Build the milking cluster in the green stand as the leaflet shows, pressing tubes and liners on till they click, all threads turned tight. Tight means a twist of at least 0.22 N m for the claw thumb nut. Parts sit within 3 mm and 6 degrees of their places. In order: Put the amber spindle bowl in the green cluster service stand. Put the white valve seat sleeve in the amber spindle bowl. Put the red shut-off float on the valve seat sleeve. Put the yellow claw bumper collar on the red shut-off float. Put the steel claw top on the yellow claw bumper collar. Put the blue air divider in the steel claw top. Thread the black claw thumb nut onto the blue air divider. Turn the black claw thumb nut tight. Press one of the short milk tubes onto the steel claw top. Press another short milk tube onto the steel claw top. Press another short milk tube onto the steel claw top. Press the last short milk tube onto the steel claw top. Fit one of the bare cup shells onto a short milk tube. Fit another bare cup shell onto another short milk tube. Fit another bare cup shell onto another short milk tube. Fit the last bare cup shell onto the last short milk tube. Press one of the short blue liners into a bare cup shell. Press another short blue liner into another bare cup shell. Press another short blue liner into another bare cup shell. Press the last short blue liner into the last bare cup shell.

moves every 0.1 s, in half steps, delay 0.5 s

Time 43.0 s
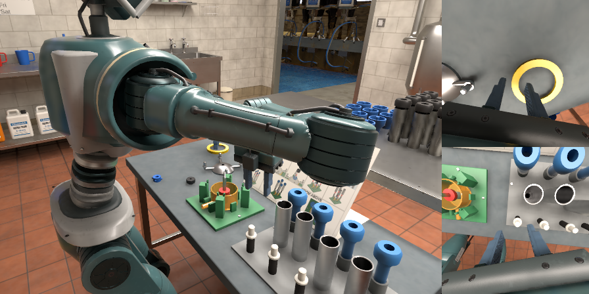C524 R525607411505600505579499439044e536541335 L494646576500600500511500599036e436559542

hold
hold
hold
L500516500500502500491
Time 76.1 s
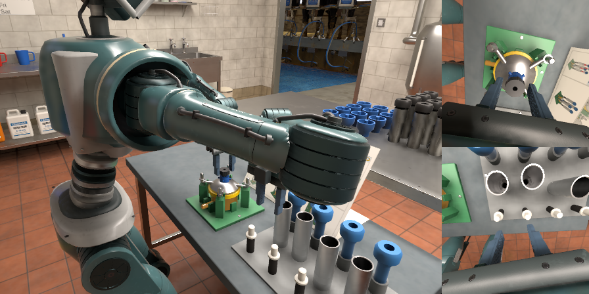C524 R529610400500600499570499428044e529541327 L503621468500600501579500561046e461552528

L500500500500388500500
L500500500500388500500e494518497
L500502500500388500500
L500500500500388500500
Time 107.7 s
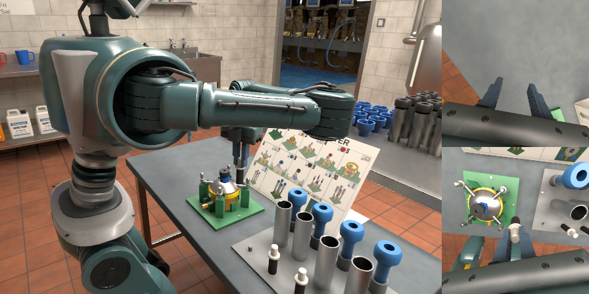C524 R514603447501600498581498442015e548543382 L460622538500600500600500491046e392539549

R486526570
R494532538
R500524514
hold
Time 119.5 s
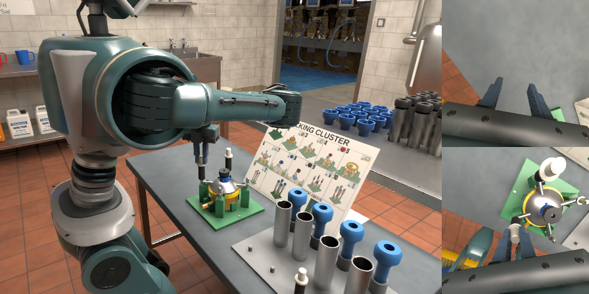C524 R484615470501600499596499473015e536551417 L460622538500600500600500491046e392539549

hold
hold
R500500500501500499515
R500502500
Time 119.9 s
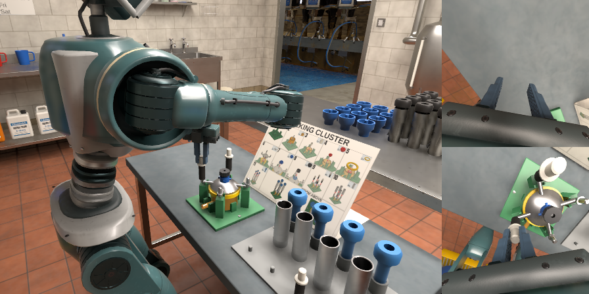C524 R485615470500600499596499473015e536551416 L460622538500600500600500491046e392539549

hold
R501498499500500500512
R500472500
R503444494
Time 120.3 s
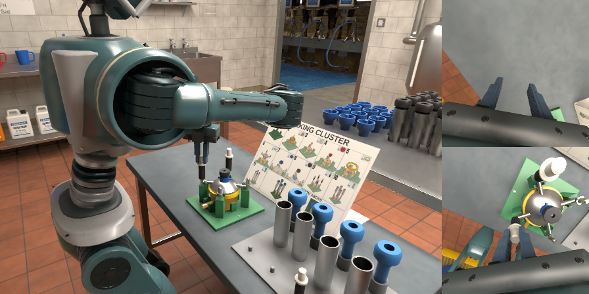C524 R485614470500600500596500473019e536551416 L460622538500600500600500491046e392539549

R520438468500502500500
R539448439497504500500
R552470418499506501500
R558492410500506500500
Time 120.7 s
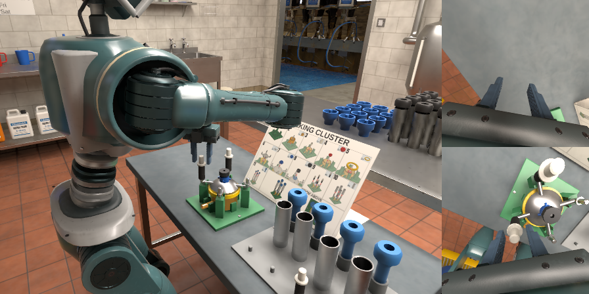C524 R485614470500600500596500473040e536551416 L460622538500600500600500491046e392539549

R560506406e531490386
R560512406499504499500
R558514407497504500500
R558518407497504500500
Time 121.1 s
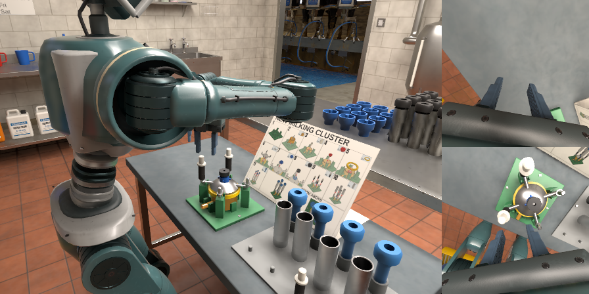C524 R492602459500600500596500471040e543544404 L460622538500600500600500491046e392539549

R558520407500504500500
R557520409500504500500
R558518407499504499500
R560518409499504499500
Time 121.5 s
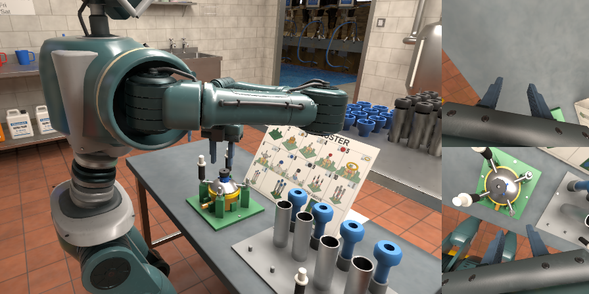C524 R503603442500600500595500468040e547543385 L460622538500600500600500491046e392539549

R558518407499504499500
R558518407499506501500
R560520406
R560522409499504499500
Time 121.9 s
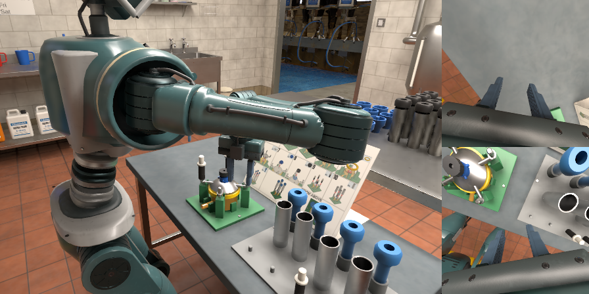C524 R516607420500600499594500465040e543543351 L460622538500600500600500491046e392539549

R558526410499504499500
R557532411499504499500
R555540413499506499500
R551546423
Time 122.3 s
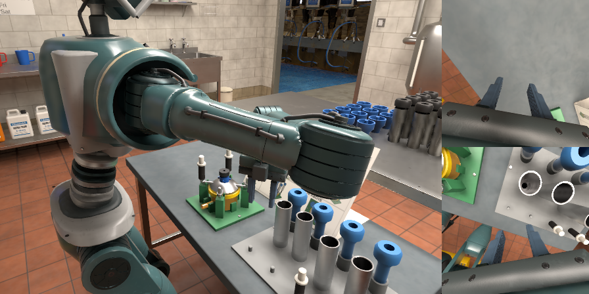C524 R528611400499600499593501462040e529542327 L460622538500600500600500491046e392539549

R536548445500504500500
R521542470
R509526489
R501508499
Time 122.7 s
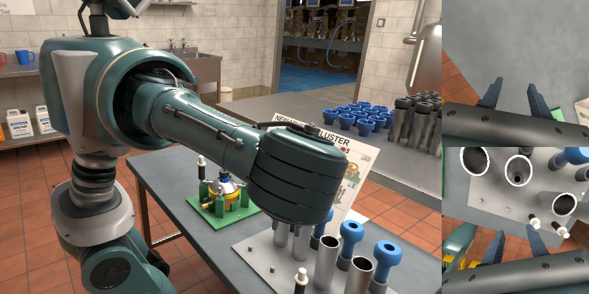C524 R538617383499600498591501460040e519540317 L460622538500600500600500491046e392539549

hold
hold
hold
hold
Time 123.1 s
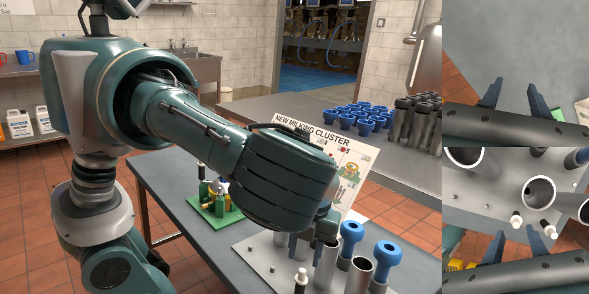C524 R545626373498600499590501457040e515539313 L460622538500600500600500491046e392539549

R501520501500502500489
R501540501499502499500
R500550500
R500546500
R500534500
R500520500500500500470
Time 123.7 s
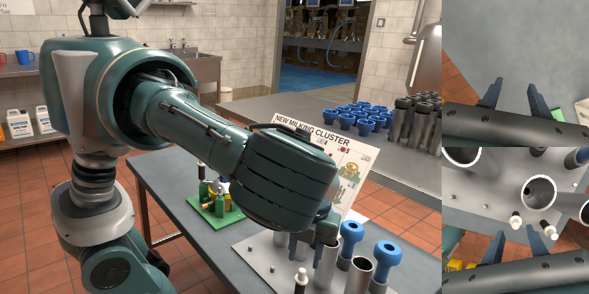C524 R544626373499600498590501457040e515539314 L460622538500600500600500491046e392539549

R500508500
R500504500
hold
hold
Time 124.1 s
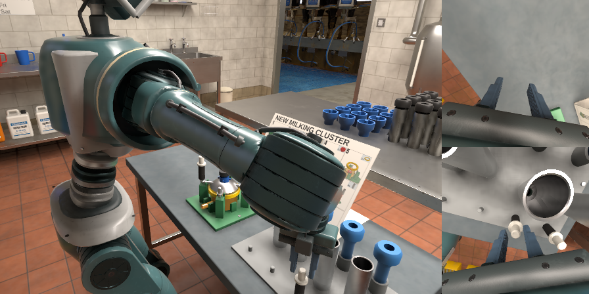C524 R545637373499600498590500457029e519542317 L460622538500600500600500491046e392539549

hold
R500498500
R500482500
R500462503
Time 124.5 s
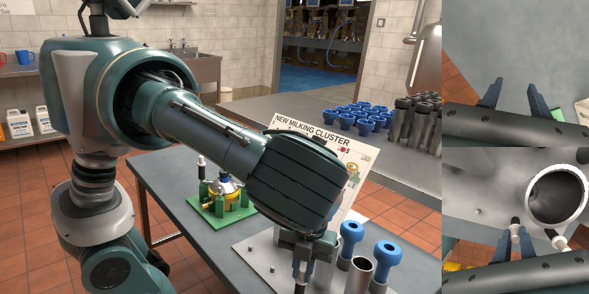C524 R545638373499600498590500456015e519542317 L460622538500600500600500491046e392539549

R494442514
R485434531
R473438556
R462446577
R457456586e550506541
R454464589e558504553
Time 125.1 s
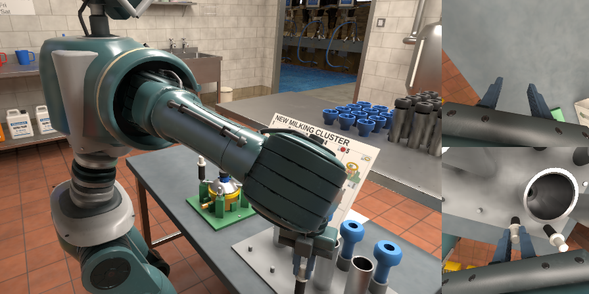C524 R545633374499600498590500456015e517541315 L460622538500600500600500491046e392539549

R454470592e564504569
R453474593501498501500
R454476595
R457476598
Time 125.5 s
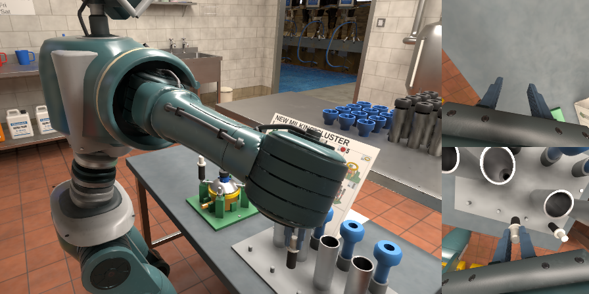C524 R540622384500600498590499456015e520541318 L460622538500600500600500491046e392539549

R461476596
R467474599
R474476601e534494616
R481476603
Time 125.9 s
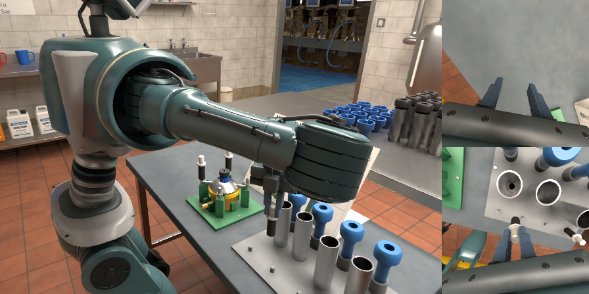C524 R530615403500600498590499457015e533542331 L460622538500600500600500491046e392539549

R491476604
R499476602
R506480604
R509490598
